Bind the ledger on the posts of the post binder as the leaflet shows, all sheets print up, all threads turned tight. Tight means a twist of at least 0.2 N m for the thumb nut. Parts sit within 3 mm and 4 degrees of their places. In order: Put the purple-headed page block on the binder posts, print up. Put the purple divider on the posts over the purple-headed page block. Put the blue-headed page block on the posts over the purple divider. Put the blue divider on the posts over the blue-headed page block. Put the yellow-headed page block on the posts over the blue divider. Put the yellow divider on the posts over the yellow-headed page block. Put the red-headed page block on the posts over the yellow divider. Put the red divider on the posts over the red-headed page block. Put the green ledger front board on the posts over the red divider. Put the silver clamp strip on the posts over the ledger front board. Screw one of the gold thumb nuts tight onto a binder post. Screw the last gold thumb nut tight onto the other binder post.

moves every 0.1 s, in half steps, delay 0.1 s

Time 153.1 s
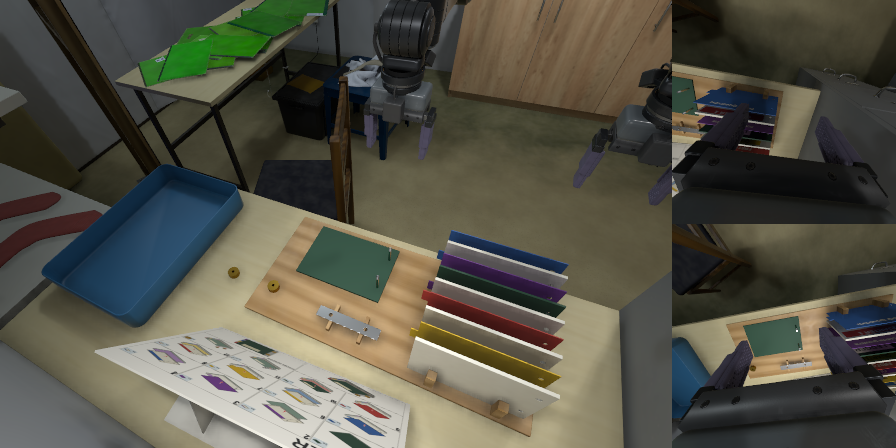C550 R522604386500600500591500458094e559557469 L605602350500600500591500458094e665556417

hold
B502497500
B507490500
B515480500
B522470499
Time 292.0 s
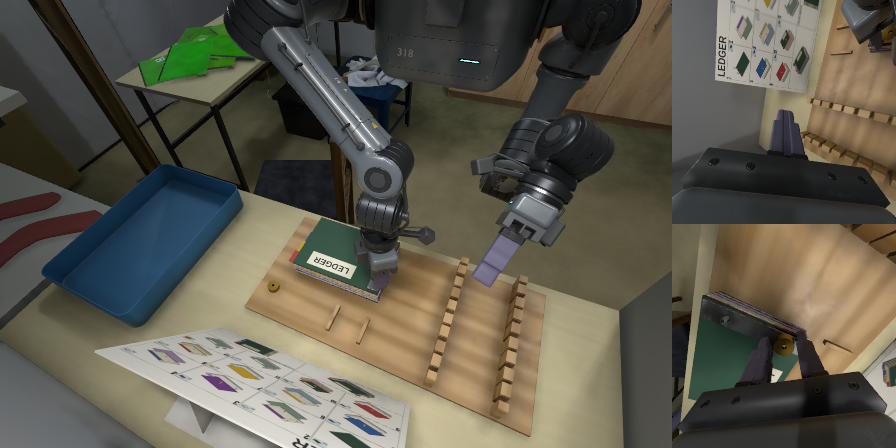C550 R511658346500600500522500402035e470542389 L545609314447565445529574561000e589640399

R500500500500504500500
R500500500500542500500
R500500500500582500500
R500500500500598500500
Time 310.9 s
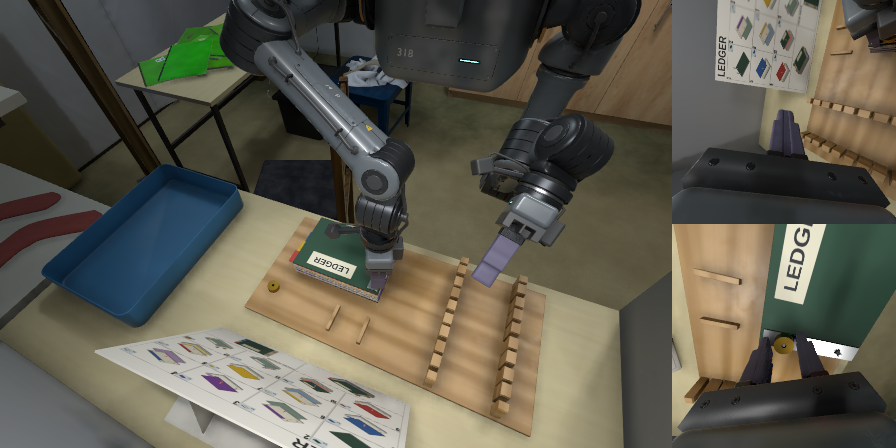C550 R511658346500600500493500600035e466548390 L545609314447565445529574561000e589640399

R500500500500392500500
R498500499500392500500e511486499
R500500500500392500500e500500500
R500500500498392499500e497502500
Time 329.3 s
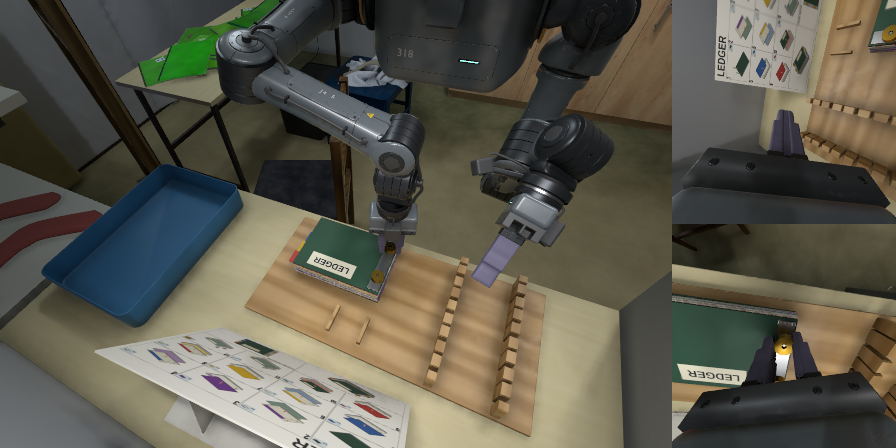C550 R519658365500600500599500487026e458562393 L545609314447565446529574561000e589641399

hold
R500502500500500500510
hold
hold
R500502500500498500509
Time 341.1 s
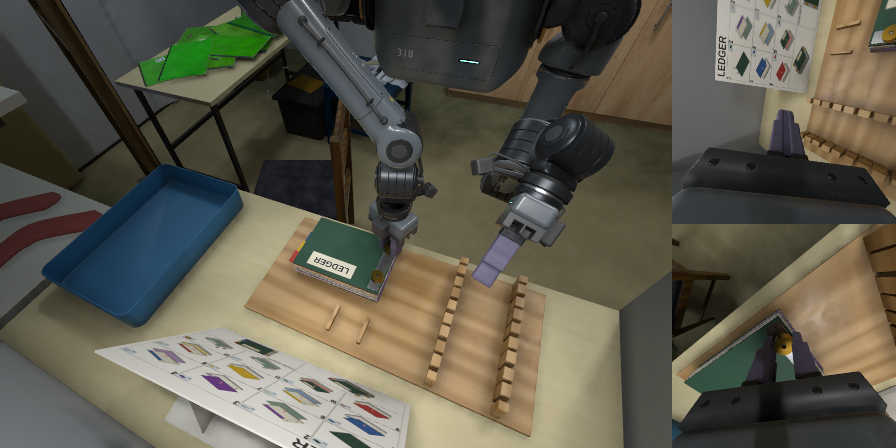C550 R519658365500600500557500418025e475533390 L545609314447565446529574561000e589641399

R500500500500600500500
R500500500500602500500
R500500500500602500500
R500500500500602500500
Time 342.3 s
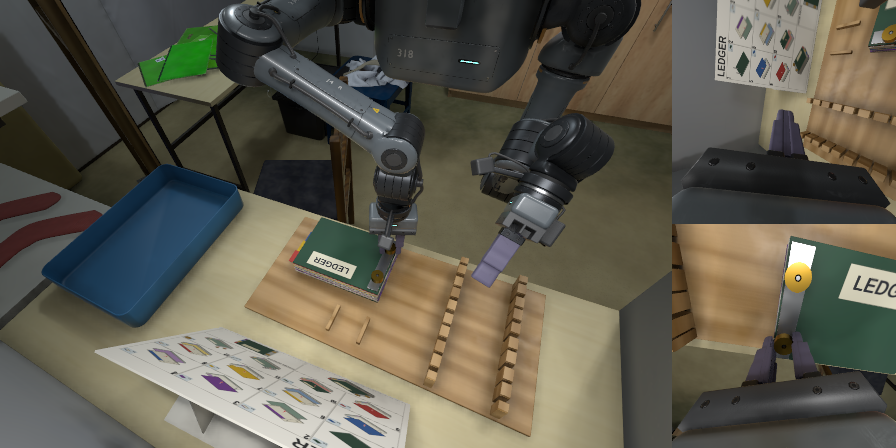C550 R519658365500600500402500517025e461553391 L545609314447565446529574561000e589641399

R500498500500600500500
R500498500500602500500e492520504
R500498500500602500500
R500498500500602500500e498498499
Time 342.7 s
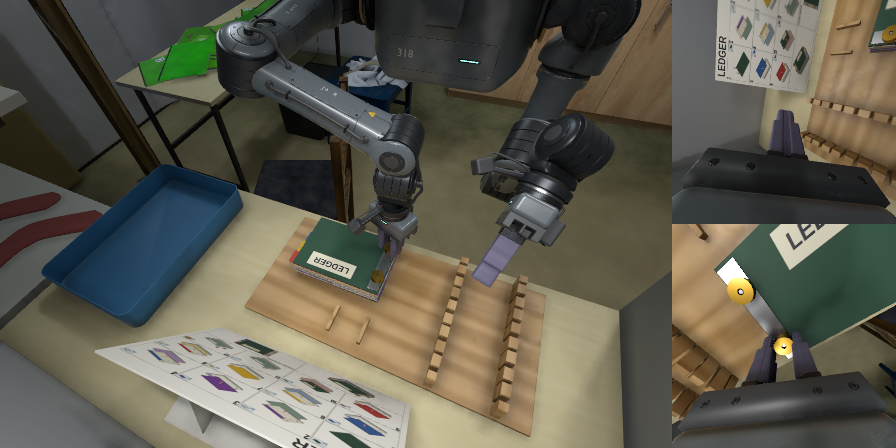C550 R519658365500600500442500581025e459559392 L545609314447565446529574561000e589641399

R500498500500602500500
R500498500500602500500e500498500 Le500500497
R500498500500602500500e501494498
R500498500500602500500e500500500 Le499500504
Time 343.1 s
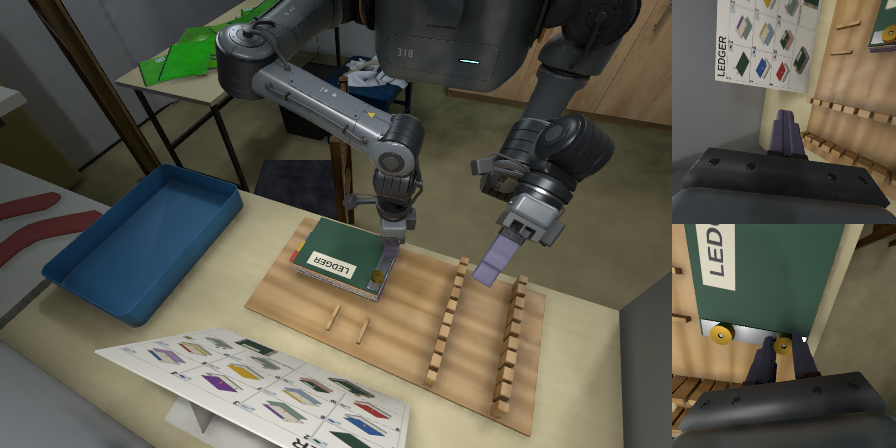C550 R519658365500600500516500599025e458560393 L545609314447565446529574561000e589640399

R500498500500602500500e500494500
R500498500500602500500
R500498500500602500500e498502499
R500498500500602500500e501496498
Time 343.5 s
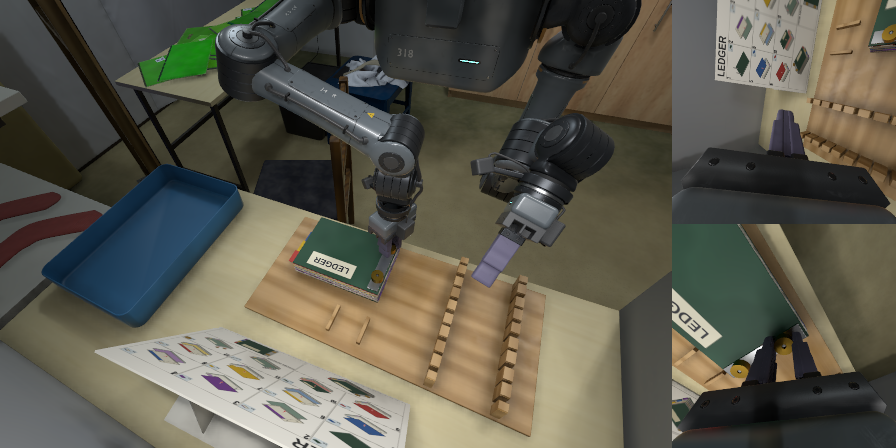C550 R519658365500600500581500558025e458561393 L545609314447565446529574561000e589641399

R500498500500602500500
R500498500500594500500e495514503
R500498500500558500500
R500498500500520500500
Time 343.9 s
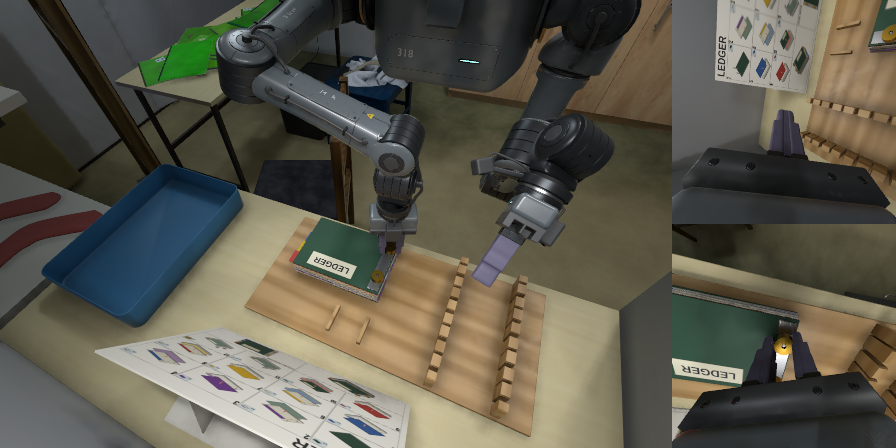C550 R519658365500600500600500492025e458562393 L545609314447565446529574561000e589640399

hold
hold
R500498500500500500510
R500498500500494500500
R500498500500458500500
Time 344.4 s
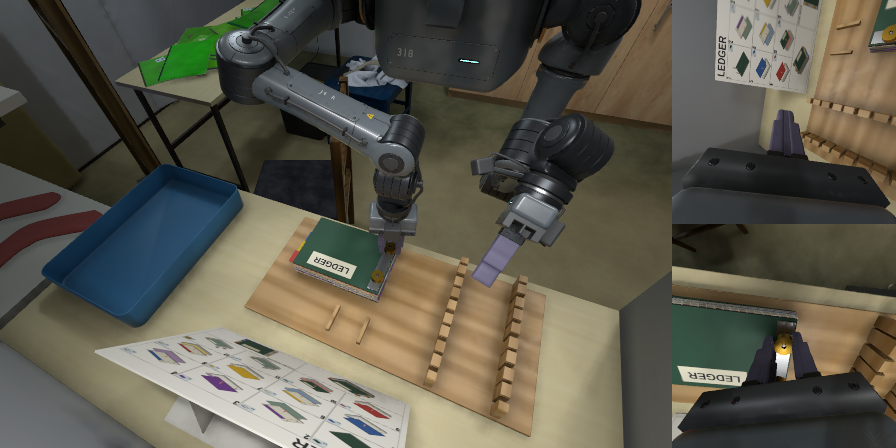C550 R519658365500600500599500488025e458563393 L545609314447565446529574561000e589640399

R500498500500418500500
R500498500500402500500
R500498500500398500500e511472496
R500500500500398500500
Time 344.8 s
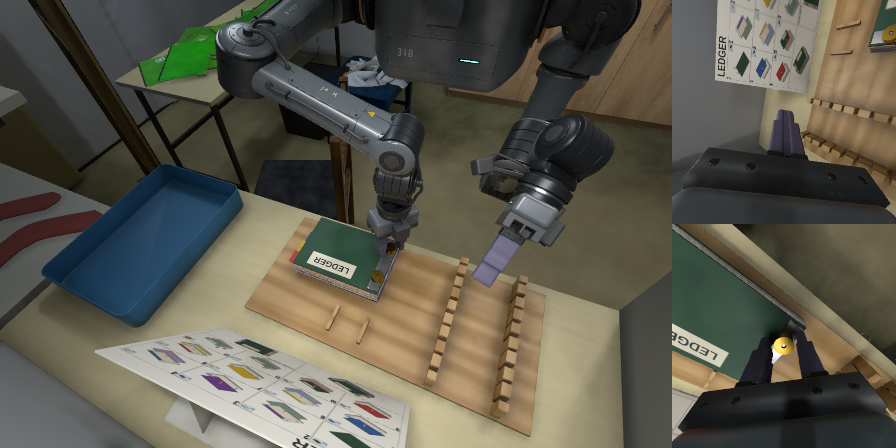C550 R519658364500600500588500547035e458560393 L545609314447565445529574561000e589640399

R499500502500398500500e514468496
R499500502500398500500
R500500500500398500500
R500500500500398500500
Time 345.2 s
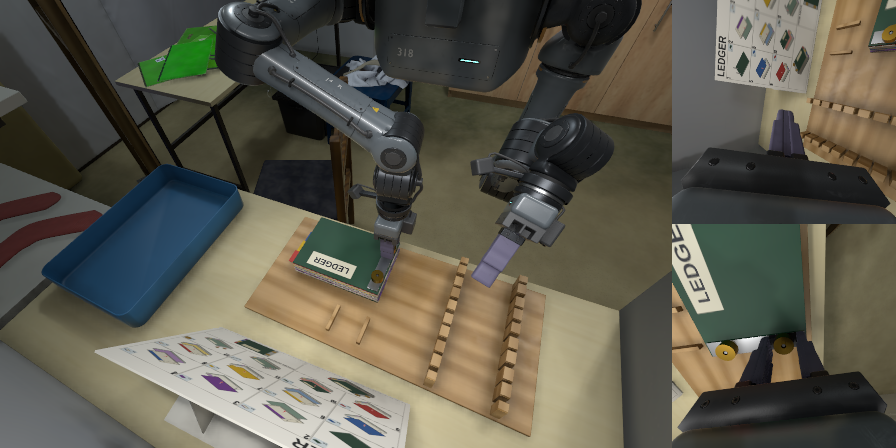C550 R519658365500600500530500595035e461553392 L545609314447565446529574561000e589640400

R500500500500398500500e515468497
R500500500500398500500
R500500500500400500500
R500500500500400500500e522468497
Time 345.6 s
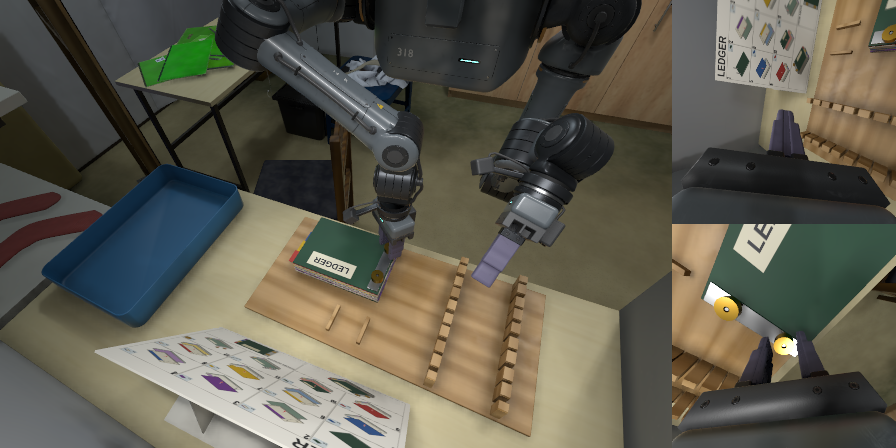C550 R519658365500600500454500589035e464547391 L545609314447565446529574561000e589640400

R500498500500398500500
R500498500500398500500
R500500500498398499500
R500500500500398500500e526468500
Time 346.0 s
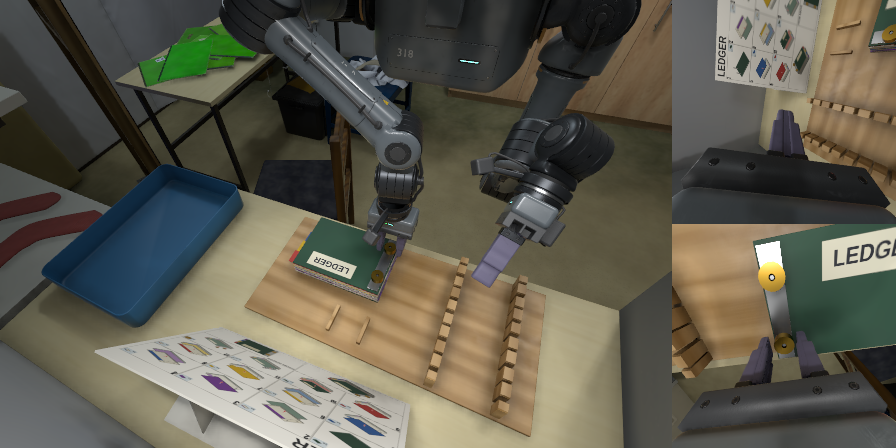C550 R519658365500600500405500530035e469540390 L545609314447565445529574561000e589641399

R500500500500398500500
R500500500500398500500e513486500
R500500500500398500500e503496500
R500500500500400500500e497500500
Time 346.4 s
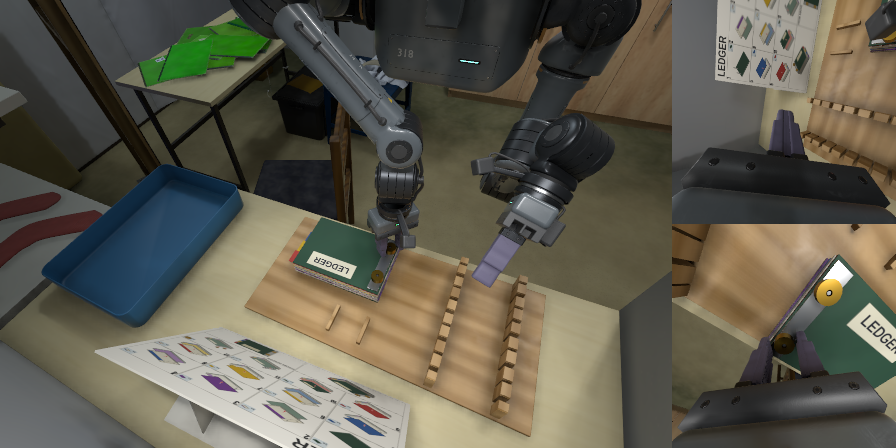C550 R519658365500600500411500454035e474535390 L545609314447565445529574561000e589641399

R500500500500400500500
R500500500500398500500e500498500
R500500500500398500500e493508499
R500500500500398500500e497502500
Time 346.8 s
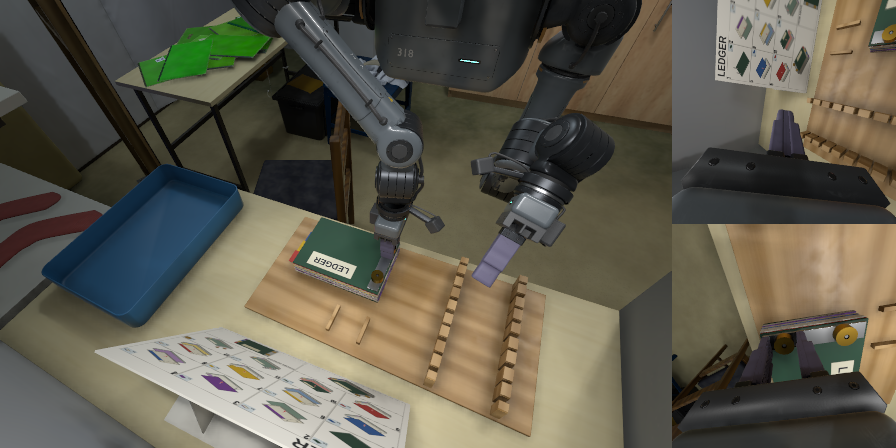C550 R519658365500600500469500405035e474534390 L545609314447565445529574561000e589640399

R500500500500398500500e497502500
R500500500500398500500
R500500500500398500500e500498500
R500500500500398500500
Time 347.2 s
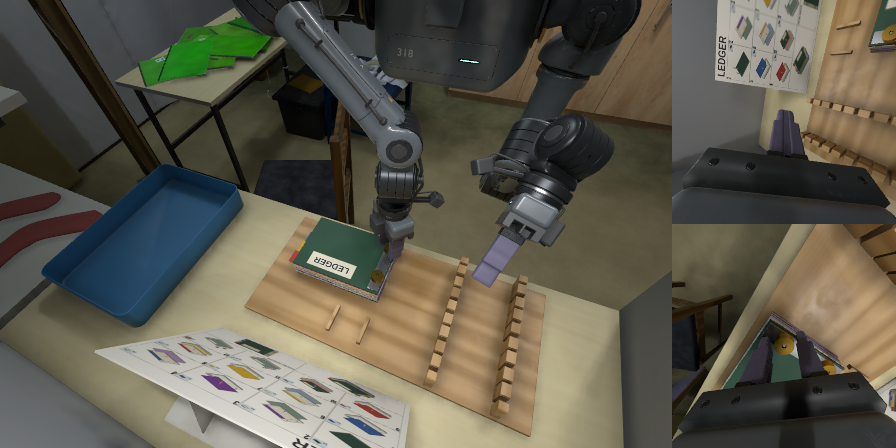C550 R519658365500600500545500411035e474534390 L545609314447565445529574561000e589640399

R500500500500406500465
R500500500500440500500
R500500500500478500500
hold
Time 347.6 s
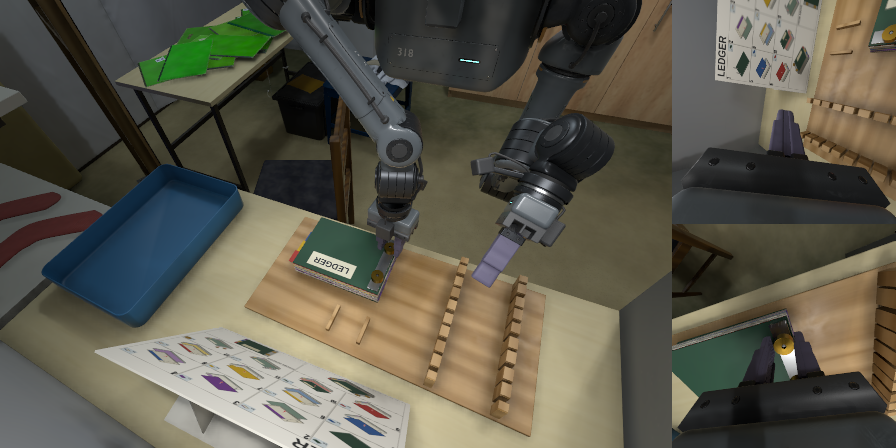C550 R519658365500600500586500448026e477532390 L545609314447565446529574561000e589640400

R500498500500506500500
R500498500500542500500
R500498500500582500500
R500498500500600500500
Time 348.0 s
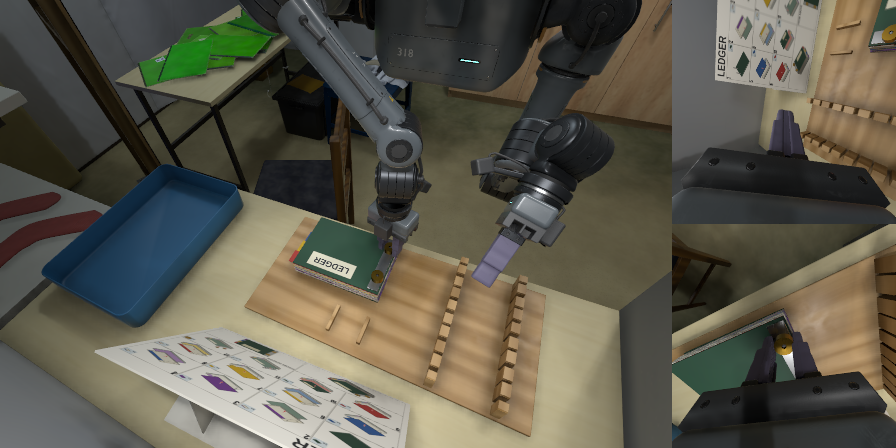C550 R519658365500600500572500431026e476533390 L545609314447565446529574561000e589640400

R500498500500602500500
R500498500501600498500
R500498500501602498500
R500498500500602500500
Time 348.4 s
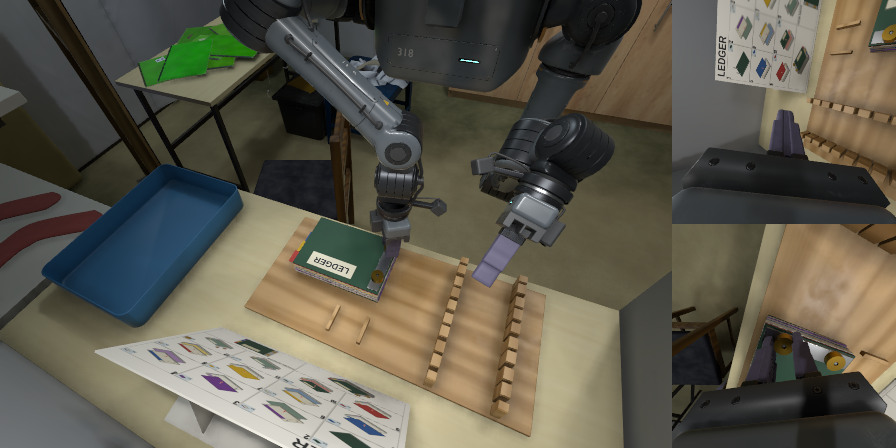C550 R519658365500600500503500400026e469540390 L545609314447565446529574561000e589640400

R500498500500602500500
R500498500500602500500
R500498500500602500500e482524504
R500498500500602500500
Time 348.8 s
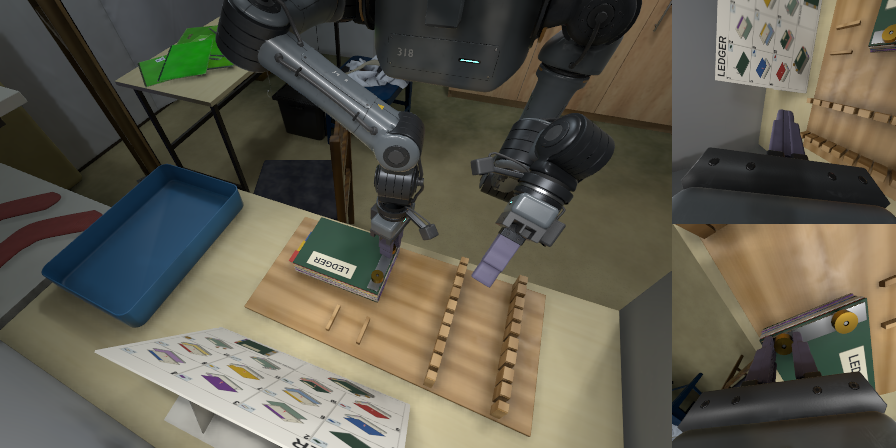C550 R519658365500600500431500427026e464547391 L545609314447565446529574561000e589640400

R500498500500602500500
R500498500500602500500
R500498500500600500500e483522505
R500498500500600500500
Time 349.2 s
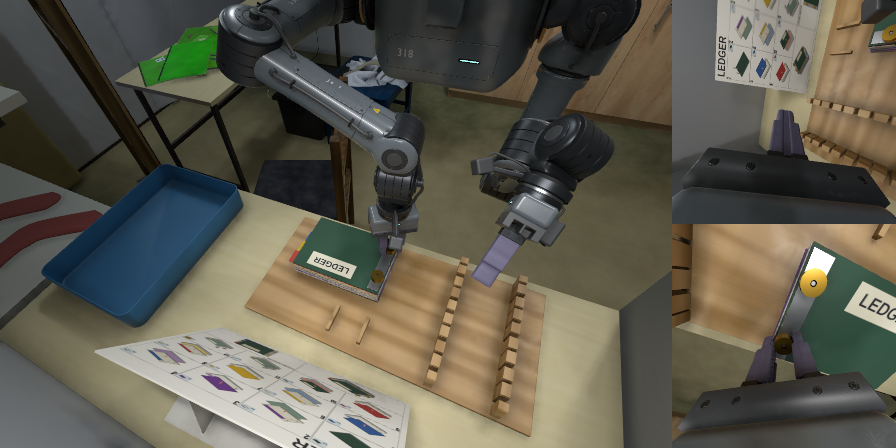C550 R519658364500600500400500497026e461553391 L545609314447565446529574561000e589640399

R500498500500602500500
R500498500500602500500
R500498500500602500500e493522502
R500498500500602500500e500496500
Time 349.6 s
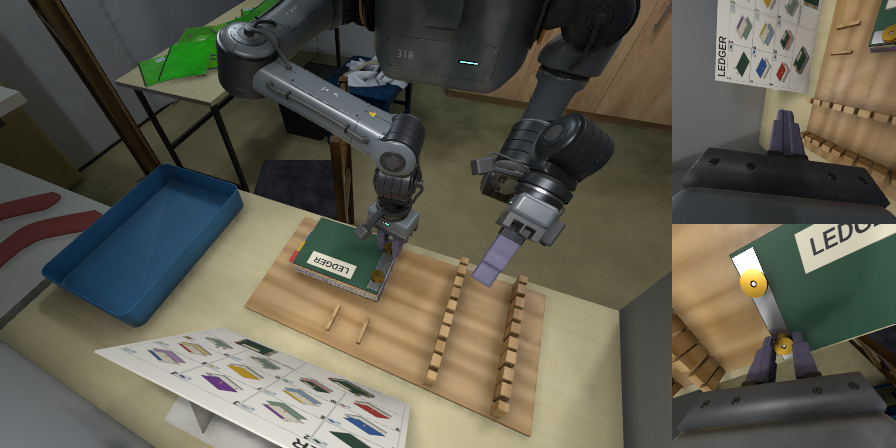C550 R519658365500600500427500568026e459560392 L545609314447565446529574561000e589641398

R500498500500602500500
R500498500500602500500e498498499
R500498500500602500500e500494500
R500498500500602500500
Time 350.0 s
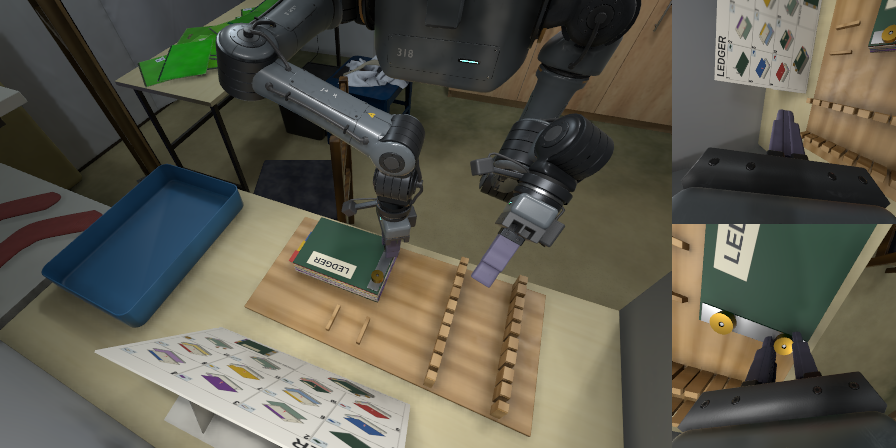C550 R519658365500600500495500600026e459560392 L545610314447565446529574561000e589641399

R500498500500602500500e500496500 Le498498503
R500498500500602500500e501492498
R500498500500602500500e500494500
R500498500500602500500e500496500 Le501500498
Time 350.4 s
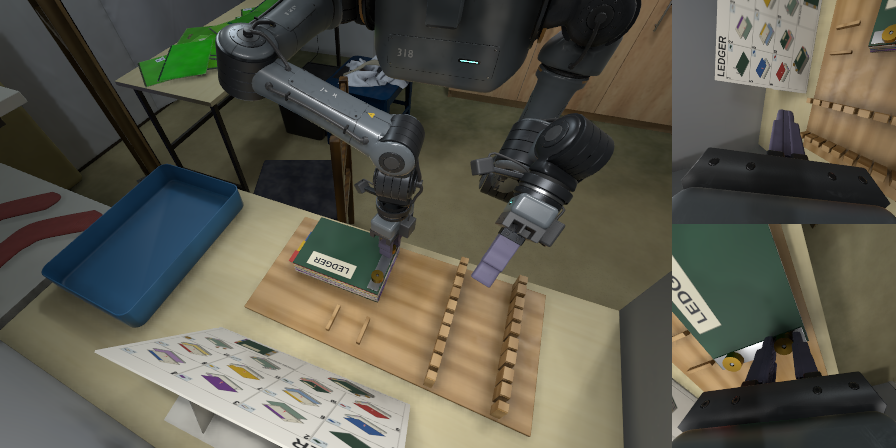C550 R519658365500600500567500574026e458560393 L545609314447565446529574561000e589641399

R500498500500602500500
R500498500500602500500
R500498500500596500500e495520503
R498498499500560500500
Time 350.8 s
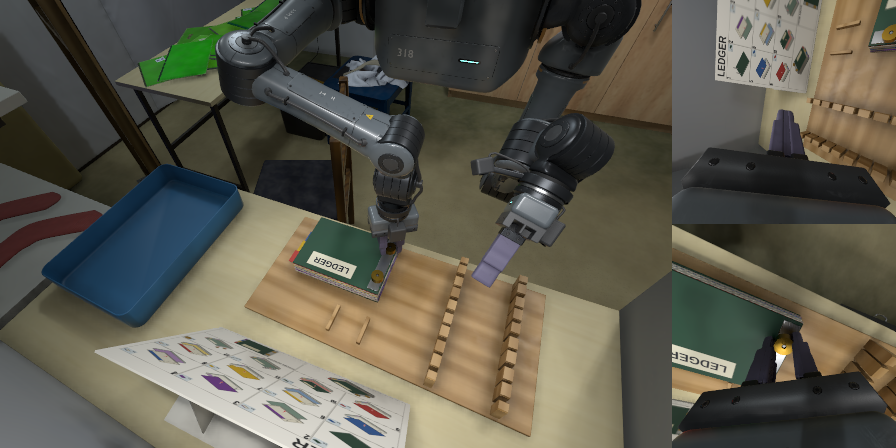C550 R519659365500600500600500506026e458563393 L545609314447565446529574561000e589641399

hold
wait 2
R498498499500500500510
R498498499500502500509
hold
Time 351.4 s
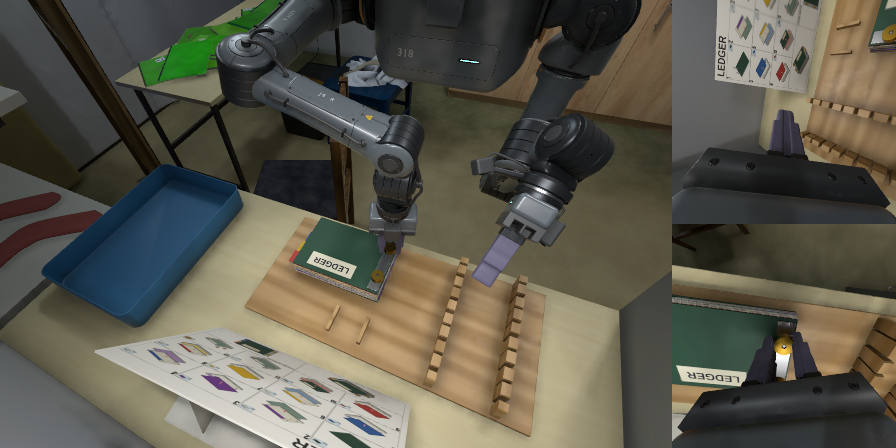C550 R519659365500600500599500489026e457564393 L545609314447565446529574561000e589640399

R498496499500494500500
R498496499500456500500
R500500500500414500500
R502502501500396500500e509472495
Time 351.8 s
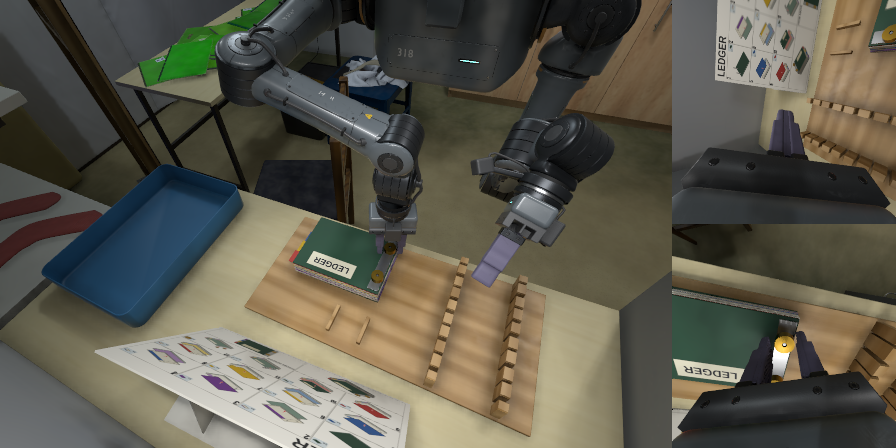C550 R519658364500600500600500502035e457563393 L545609314447565446529574561000e589640399

R502500501500394500500
R500498500500396500500
R500500500500396500500e508470496
R500500500500394500500
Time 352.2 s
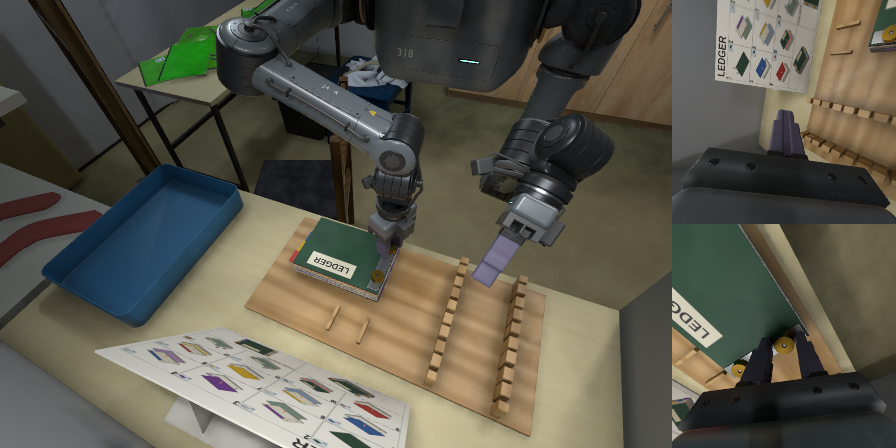C550 R519658365500600500568500573035e459557392 L545609314447565446529574561000e589641399

R502500501500394500500
R500500500500394500500e512468497
R498500499500396500500
R500498500500396500500
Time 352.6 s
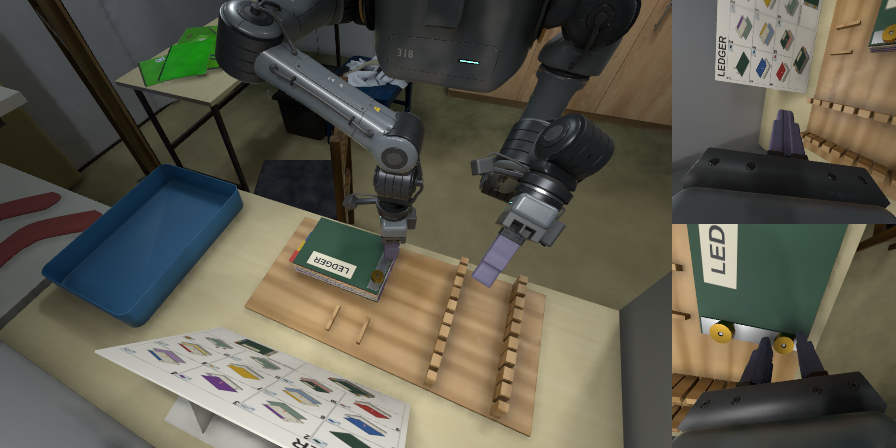C550 R519658365500600500494500600035e462551391 L545609314447565446529574561000e589641399

R502498501500394500500e518468496
R500500500500394500500
R500500500500394500500
R500500500500396500500e524468499
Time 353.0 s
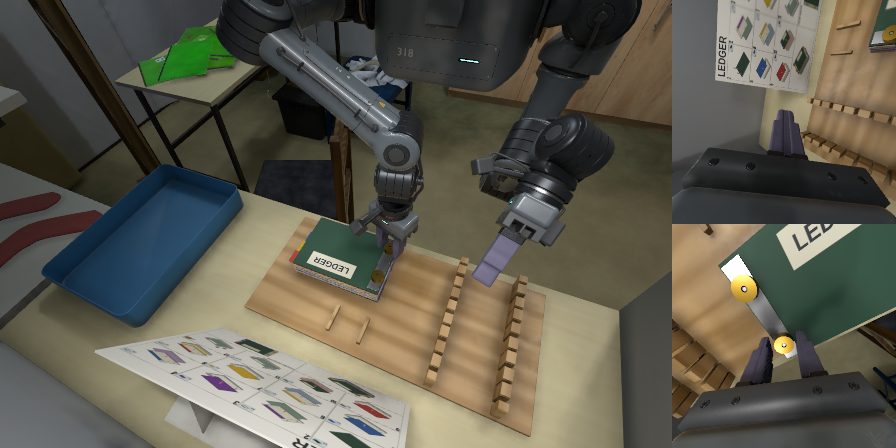C550 R519658364500600500423500564035e466544391 L545609314447565445529574561000e589640400

R500500500500396500500
R500500500500394500500
R500500500500394500500e526470500
R500500500500394500500e517478501
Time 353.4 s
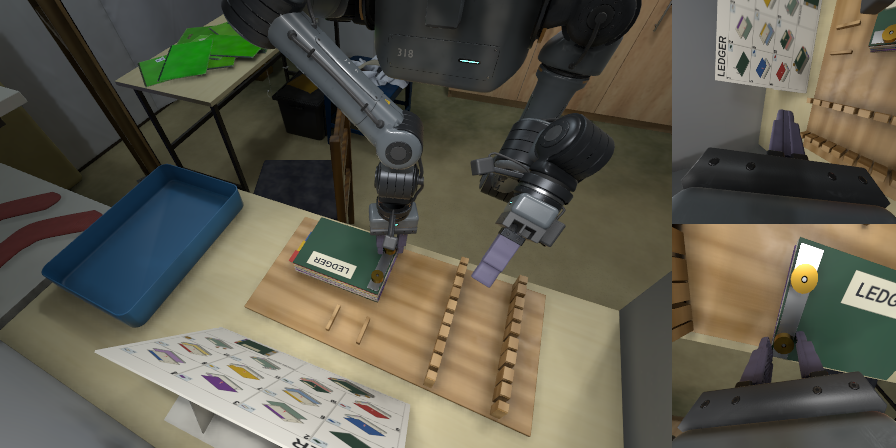C550 R519658365500600500401500489035e471537390 L545609314447565446529574561000e589640399

R500500500500394500500e510490500
R500500500500396500500e497500500
R500498500500396500500e497500500
R500500500500394500500e497502500
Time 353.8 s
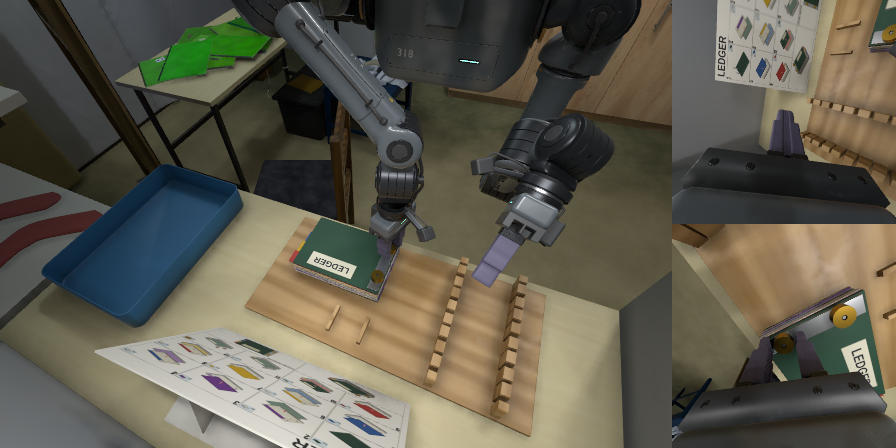C550 R519658365500600500439500420035e474535390 L545609314447565445529574561000e589640399

R500500500500394500500e497502500
R500500500501396498500e503500500
R500500500500396500500e500500500
R500500500500394500500
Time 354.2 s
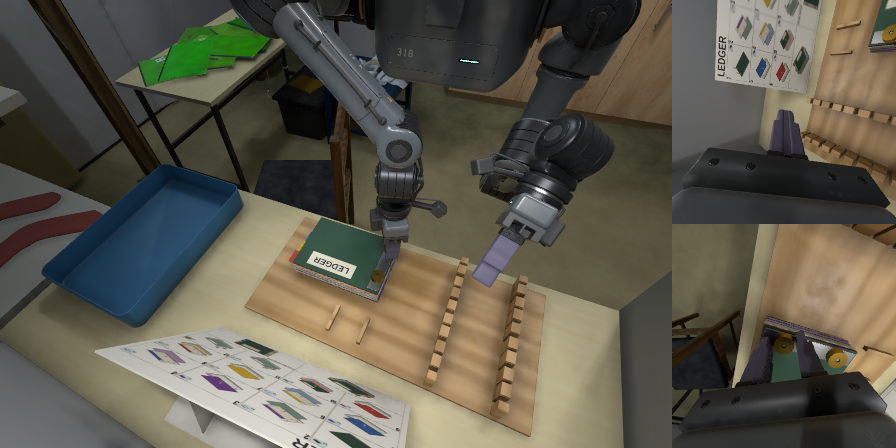C550 R519658365500600500516500401035e474534390 L545609314447565446529574561000e589640399

R500500500500394500500
R500500500500394500500
R500500500500402500465
R500500500500438500500
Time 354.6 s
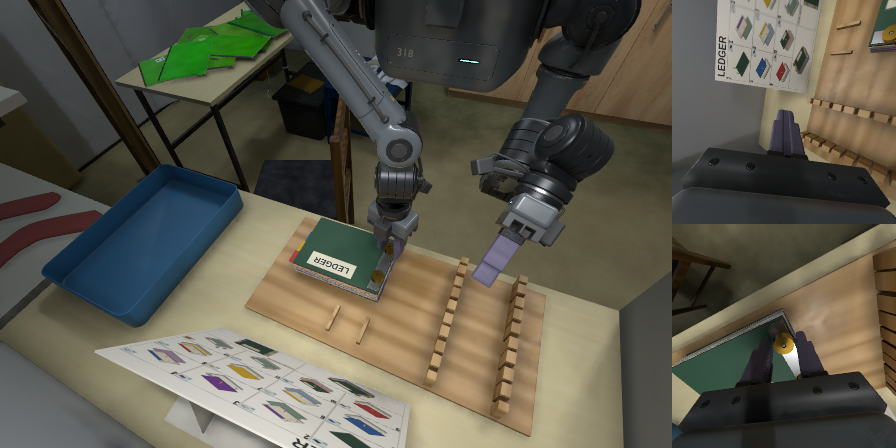C550 R519658365500600500583500444035e478531390 L545609314447565446529574561000e589640399

R500500500500478500500
R500500500500496500500
R500500500500506500500
R500500500500542500500
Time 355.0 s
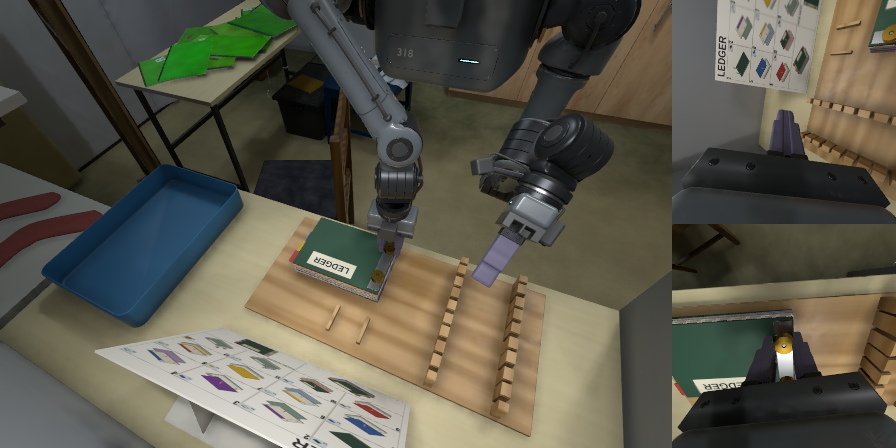C550 R519658365500600500595500469026e481529391 L545609314447565446529574561000e589640399

R500500500500582500500
R500500500500600500500
R500500500500602500500
R500500500500602500500
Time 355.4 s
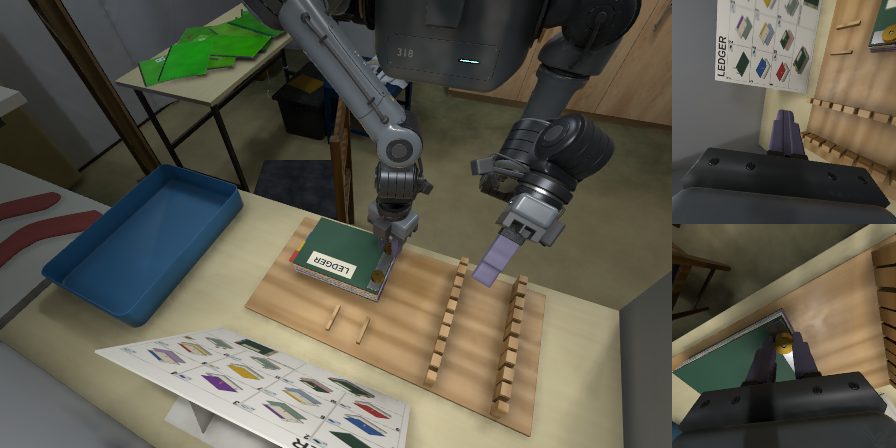C550 R519658365500600500567500426026e476533390 L545609314447565446529574561000e589640399

R500500500500602500500
R500500500500602500500
R500498500500602500500
R500498500498602499500
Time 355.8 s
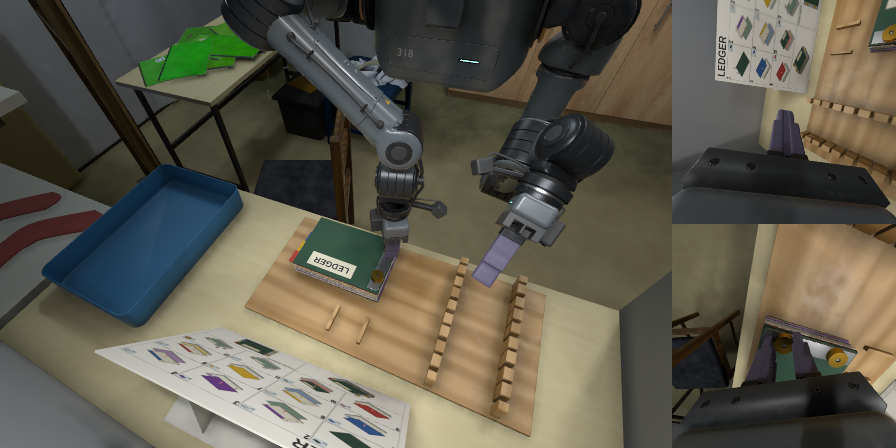C550 R519658365499600500496500400026e470540390 L545609314447565446529574561000e589640399

R500498500498602499500
R500498500500604500500e483524502
R500500500501604498500
R500500500501602498500
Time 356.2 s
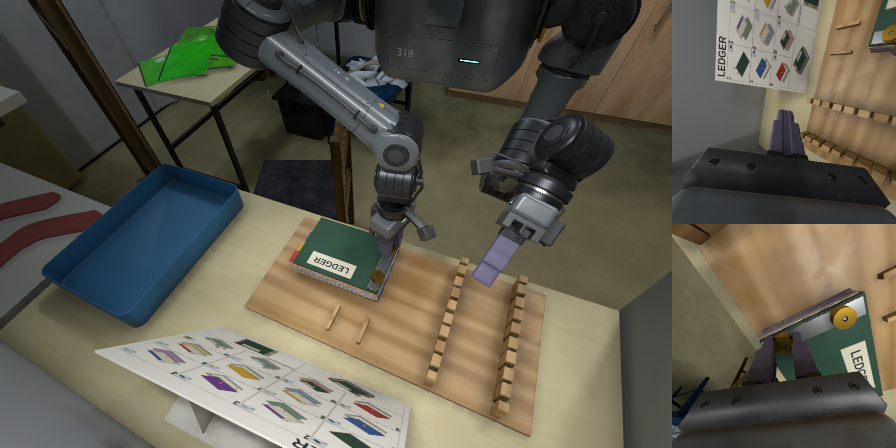C550 R519658365500600500427500432025e465546391 L545609314447565446529574561000e589640400

R500500500500602500500
R500500500500604500500
R500500500500604500500e486524504
R500500500500604500500 Le502502497
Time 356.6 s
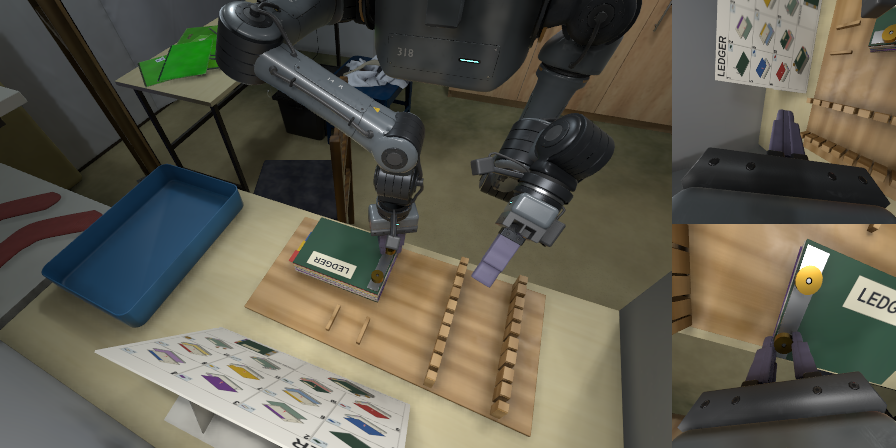C550 R519658365500600500400500503025e461553392 L545609314447565446529574561000e589640400

R500500500500604500500
R498500499500604500500
R498500499500602500500
R500500500500604500500e497504500 Le501500498
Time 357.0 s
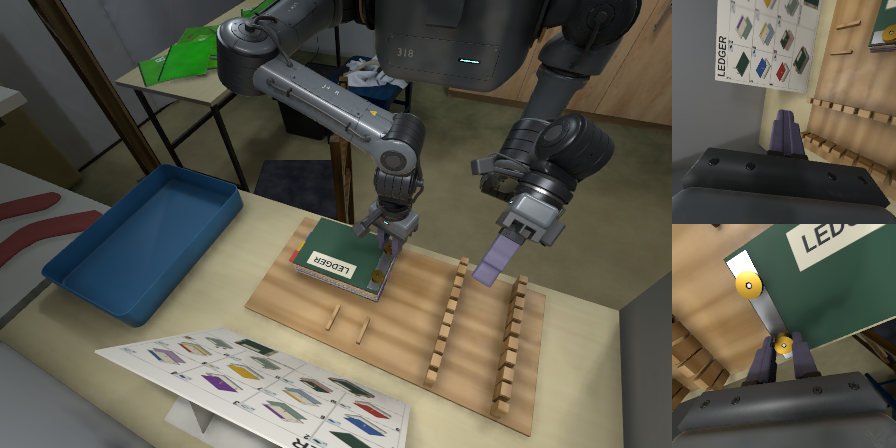C550 R519658365500600500431500573025e459559392 L545609314447565446529574561000e589640399

R500500500500604500500e501498498
R500498500500604500500e500496500
R500498500500604500500e500498500
R500498500500604500500e497508500
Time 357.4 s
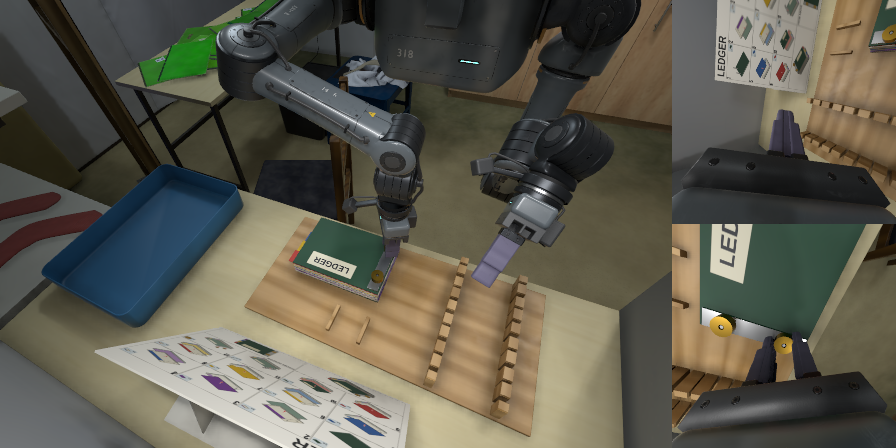C550 R519658365500600500502500600025e459560392 L545609314447565446529574561000e589641399

R500498500500604500500e500498500 Le498500503
R500498500500604500500e500498500
R500500500500604500500e500496500 Le497496508
R499500502500604500500e499496502
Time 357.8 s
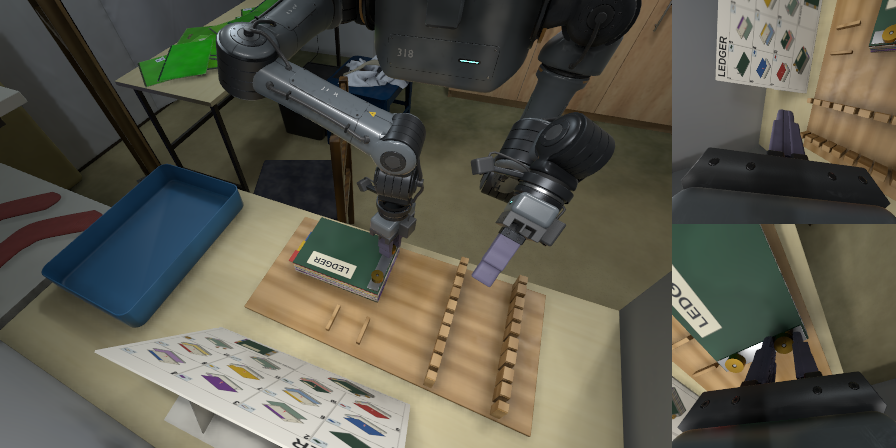C550 R519658365500600500572500570026e459560392 L545609314447565445529574561000e589640399

R500500500500598500500
R500500500500562500500
R500500500
hold
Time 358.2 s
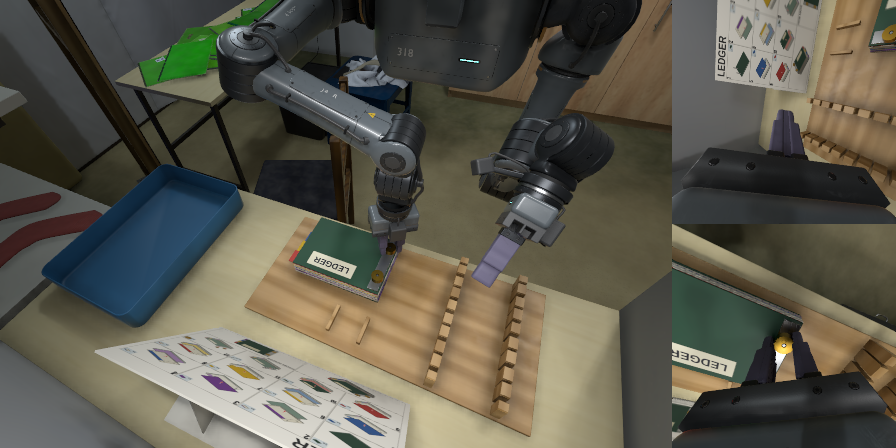C550 R519658365499600500599501513026e458561393 L545609314447565446529574561000e589640400

hold
hold
hold
R498502499
hold
hold
R498502499500502500514
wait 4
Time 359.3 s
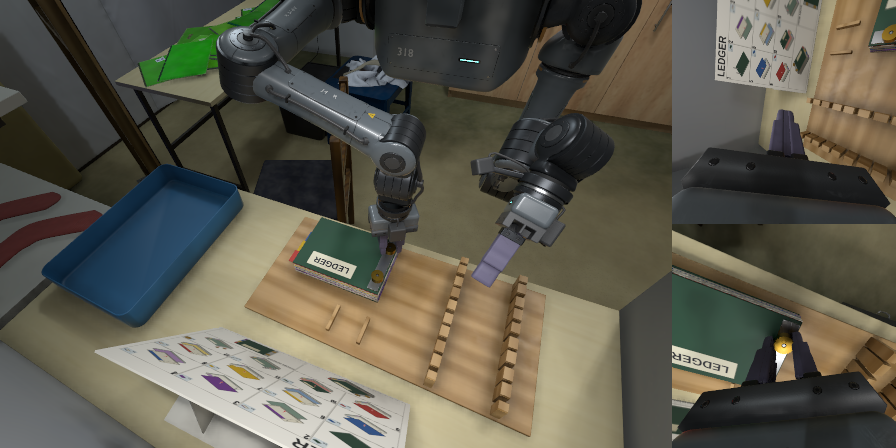C550 R519658365499600500599500512025e458561393 L545609314447565446529574561000e589640400

hold
hold
hold
R499484502498496499500
R495464503498492499500e491466505 Le500502500
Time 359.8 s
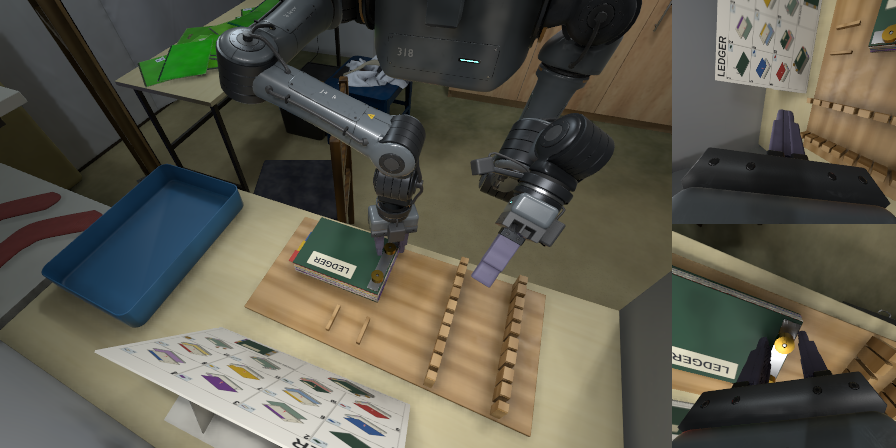C550 R519658364499600500599501511039e458562393 L545609314447565446529574561000e589640400

R484438508500484500500e484428510
R470420512500478500500e475414521
R461412517502476501500e472402532
R458418521502478501500e470416538
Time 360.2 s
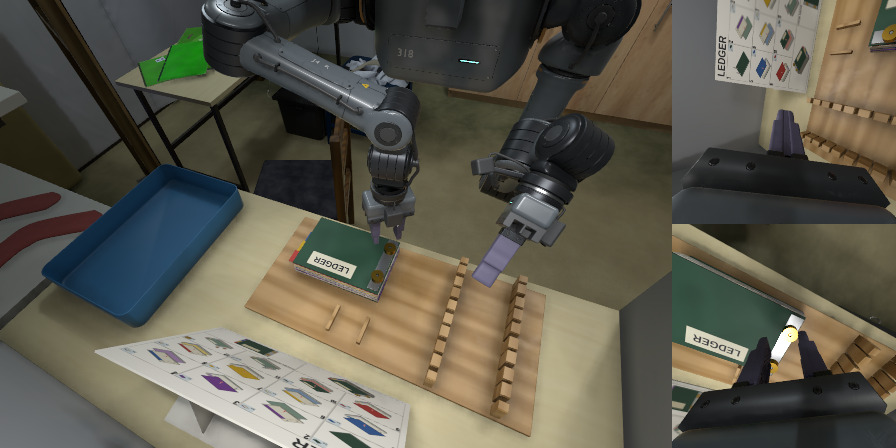C550 R516646366500600499597500522039e454549396 L545609314447565445529574561000e589640400

R468438515501482498500e473444535
R479460511501488498500e480470525 Le502500497
R491480505
hold
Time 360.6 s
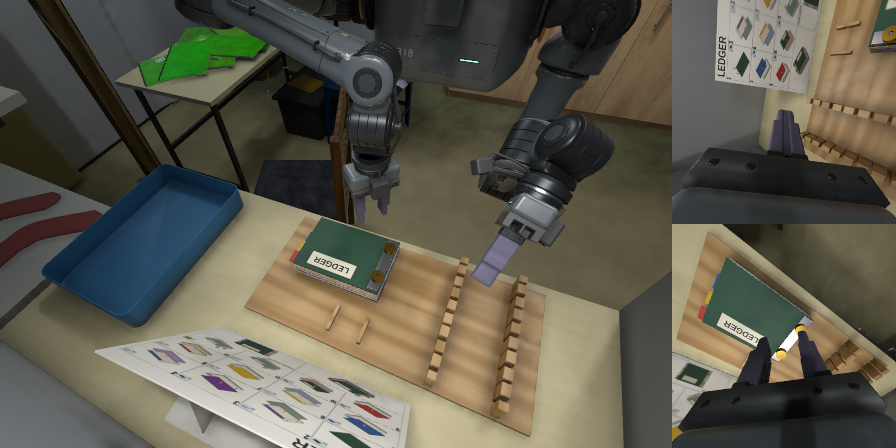C550 R508632370500600500593500535039e448535403 L545609314447565446528574561000e589640400

hold
hold
hold
hold
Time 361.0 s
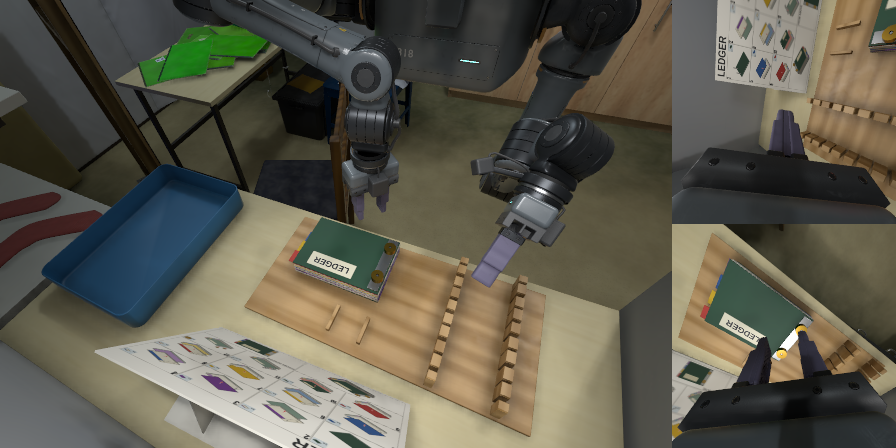C550 R508631370500600500593500536039e448535403 L545609314447565446529574561000e589640399

R500500500
hold
hold
hold
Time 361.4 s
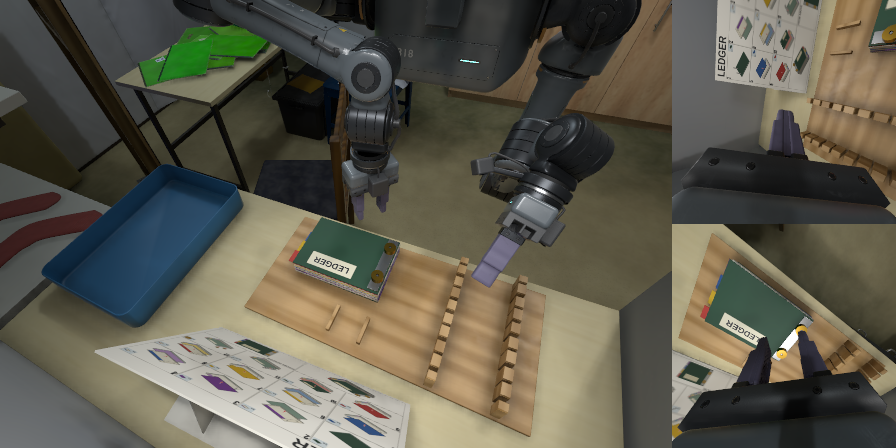C550 R508631370500600500593500536039e448535403 L545609314447565446529574561000e589640399

done
